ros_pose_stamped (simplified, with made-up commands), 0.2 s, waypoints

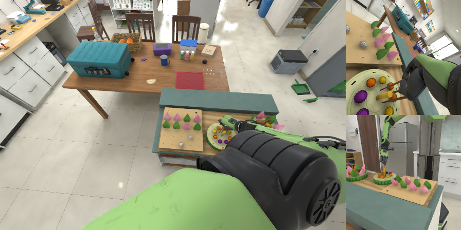R 289 -506 158, 16 -21 -96, 97 20 11, 0, tips 18 36 106, 19 53 108, 6 44 67, -10 42 60. Base. Head -28 58. Camera 111 -33 897, 47 -25 -85, -47 -88 0
pose: {position: {x: 0.2891, y: -0.5062, z: 0.1576}, orientation: {x: 0.633, y: 0.762, z: -0.033, w: 0.130}}
gripper: {position: 0.0000}
thumb: {thumb_x: 0.0178, thumb_y: 0.0361, thumb_z: 0.1064}
index: {index_x: 0.0193, index_y: 0.0532, index_z: 0.1079}
middle: {middle_x: 0.0063, middle_y: 0.0436, middle_z: 0.0674}
ring: {ring_x: -0.0101, ring_y: 0.0417, ring_z: 0.0604}
base: {forward: 0.0000, left: 0.0000, turn_left: 0.000}
head: {pan: -0.490, tilt: 1.011}

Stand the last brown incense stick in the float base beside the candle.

pose: {position: {x: 0.2874, y: -0.5056, z: 0.1524}, orientation: {x: 0.633, y: 0.762, z: -0.032, w: 0.134}}
gripper: {position: 0.0003}
thumb: {thumb_x: 0.0183, thumb_y: 0.0383, thumb_z: 0.1054}
index: {index_x: 0.0200, index_y: 0.0502, index_z: 0.1064}
middle: {middle_x: 0.0063, middle_y: 0.0436, middle_z: 0.0669}
ring: {ring_x: -0.0100, ring_y: 0.0416, ring_z: 0.0597}
